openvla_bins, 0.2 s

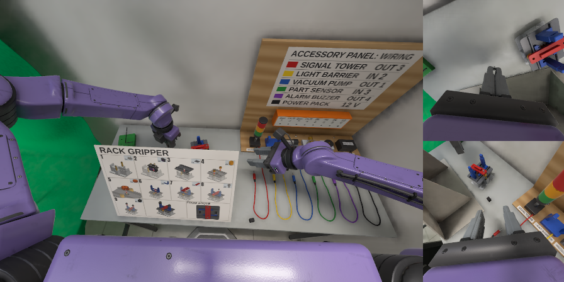R 157 57 615, -59 5 80, 55 -71 45, 43. L -168 14 702, -1 54 84, 85 45 -27, 6. Base. Head 1 58. Camera 1537, 0 -54 -84

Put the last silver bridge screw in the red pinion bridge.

128 128 128 128 128 128 116 157 129 122 129 127 125 0 128 128 128 128 128
